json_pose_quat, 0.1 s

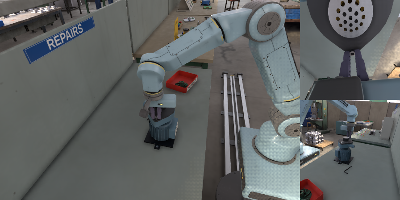R 545 139 183, -1 1 -100, -99 -16 1, 11. Camera 388 629 648, 26 -75 -61, -96 -29 -6
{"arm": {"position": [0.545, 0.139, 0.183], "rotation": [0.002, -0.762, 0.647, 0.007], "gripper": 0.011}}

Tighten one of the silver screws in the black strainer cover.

{"arm": {"rotation": [0.001, -0.767, 0.642, 0.006], "gripper": 0.000}}
